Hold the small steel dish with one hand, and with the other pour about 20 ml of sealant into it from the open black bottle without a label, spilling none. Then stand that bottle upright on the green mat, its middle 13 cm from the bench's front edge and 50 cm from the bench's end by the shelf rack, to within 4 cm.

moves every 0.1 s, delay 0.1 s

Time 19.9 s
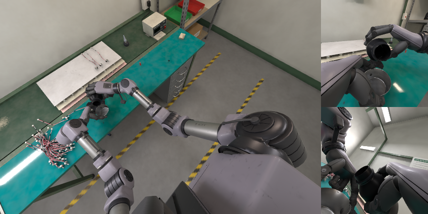C569 R403651324423563490437423495058t515509624i524581625m505583625r486583622l464583610e516637280 L410667306553578533553500415069t514492624i525406627m505411625r488457556l472460550e458637218

R500500500504500501500 Li501503501
hold
Li501504501
Li501505501
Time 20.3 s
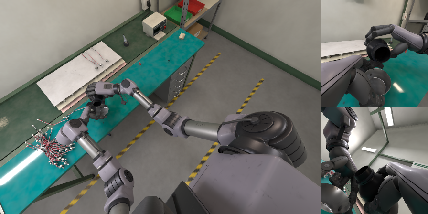C569 R403651324422562494439421491058t515509624i524581625m505583625r486583622l464583610e516638279 L410667306553578533553500415069t515492624i525405626m505411625r488457556l472460550e458637218

Li501505501
Li501504501
Li501504500
Li501505500
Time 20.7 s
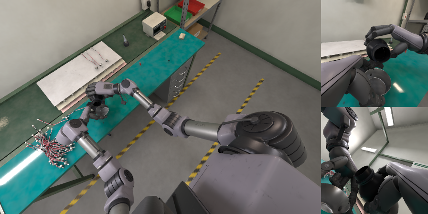C569 R403651324422562494439421491058t515509624i524581625m505583625r486583622l464583610e516637279 L410667306553578533553500415069t515492624i525405627m505411625r488457556l472460550e458637218

Li501505501
Li501504501
Li501504501
Li501504501
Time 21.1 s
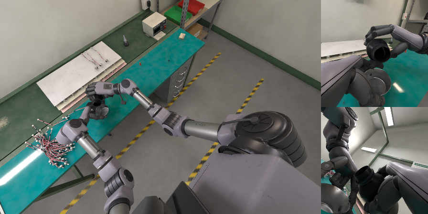C569 R403651324422562494439421491058t515509624i524581625m505583625r486583622l464583610e516637279 L410667306553578533553500415069t515492624i525405626m505411625r488457556l472460550e458637218

Li501504501
Li501505501
Li501505500
R500499500502500501500 Li501505500
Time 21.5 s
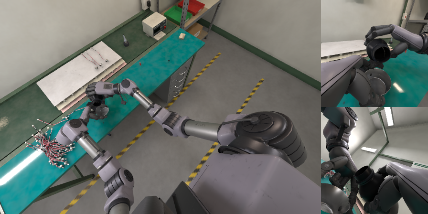C569 R403651324422562494439421491058t515509624i524581625m505583625r486583622l464583610e516637279 L410667306553578533553500415069t515492624i525405627m505411625r488457556l472460550e458637218

R500498499505501502500 Li501504500m499515498
R501498499507501503500 Li501503501
R501497498509501504500 Li501503501
R501497498511502504500 Li501504501m499516498
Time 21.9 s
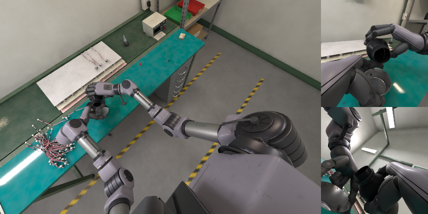C569 R403651324420560498441421486058t515509624i524581625m505583625r486583622l464583610e517638278 L410667306553578533553500415069t515492624i525406626m505411625r488457556l472460550e458637218

R500497498511502504500 Li501505501
R500497497511502504500 Li501504501
R500496498511502505500 Li501504501m499515498
R500497499509501504500 Li501505500m499515498
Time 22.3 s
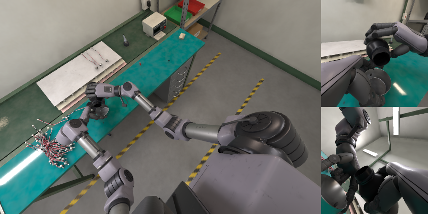C569 R403649324417554510445420475058t515509624i524581625m505583625r486583622l464583610e518640275 L410667306553578533553500415069t515492624i525405627m505411625r488457556l472460550e458637218

R501499499507501502500 Li501505500m499515498
Li501504500m499516498
R500499500501500501500 Li501503501m499516498
Li502503501m499516498
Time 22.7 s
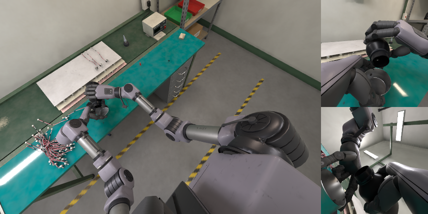C569 R403649323415550517448421468058t515509624i524581625m505583625r486583622l464583610e519641273 L410667306553578533553500415068t515492624i525406626m505411625r488457556l472460550e458637218

Li501504501m499516498
Li501504501m499516498
Li501504501m499516498
Li502504501m499516498
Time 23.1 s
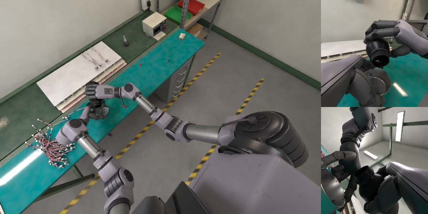C569 R403648323414549517448421468058t515509624i524581625m505583625r486583622l464583610e519641274 L410667306553578533553500415069t515492624i525405626m505411625r488457556l472460550e458637218

Li502505501m499516498
Li502505500m499516498
Li502505500m499516498
Li502504501m499516498
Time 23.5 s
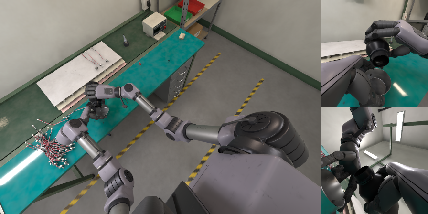C569 R403648323414549517448421468058t515509624i524581625m505583625r486583622l464583610e519641274 L410667306553578533553500415069t515492624i525405626m505411625r488457556l472460550e458637218

Li502503501m499516498
Li502504501m499516498
Li502505501m499516498
Li502505501m499516498
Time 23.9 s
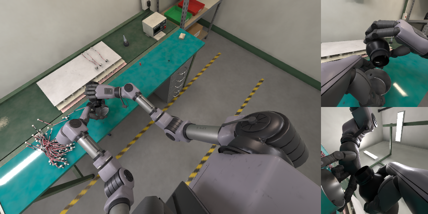C569 R403648323414549517448421468058t515509624i524581625m505583625r486583622l464583610e519641274 L410667306553578533553500415069t515492624i525405626m505410625r488457556l472460550e458637218

Li502504501m499516498
Li502505500m499516498
R500501501496500498500 Li502505500m499516498
R499504503490500496500 Li502504501m499516498
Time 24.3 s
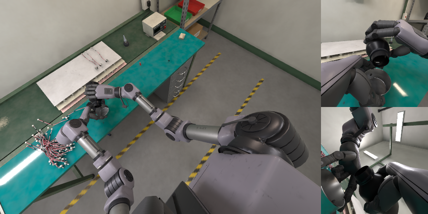C569 R403648323414549517448421468058t515509624i524581625m505583625r486583622l464583610e519641274 L410667306553578533553500415069t515492624i525405626m505411625r488457556l472460550e458637218

R498503503490500496500 Li502503501m499516498
R499501501495500497500 Li502504501m499516498
R500499499502500500500 Li502505501m499516498
R501497498508500503500 Li502505501m499516498
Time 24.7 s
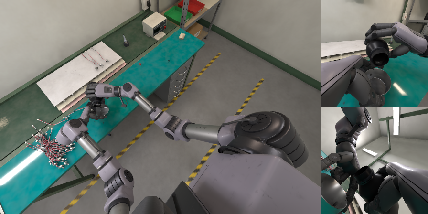C569 R403650324417555510444420477058t515509624i524581625m505583625r486583622l464583610e518640275 L410667306553578533553500415069t515492624i525405626m505410625r488457556l472460550e458637218

R502496498510500505500 Li502504501m499516498
R501496498511500505500 Li502505500m499516498
R501497498508500503500 Li502505500m499516498
Li502504500m499516498
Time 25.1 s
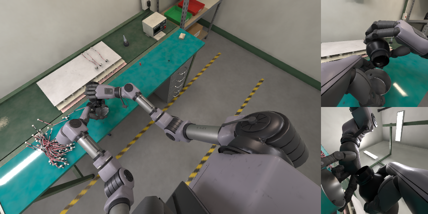C569 R403648323414548518449421466058t515509624i524581625m505583625r486583622l464583610e519641274 L410667306553578533553500415069t515492624i525405626m505410625r488457556l472460550e458637218

R500499500501500500500 Li502503501m499516498
Li502503501m499516498
Li502504501m499516498
Li502504501m499516498
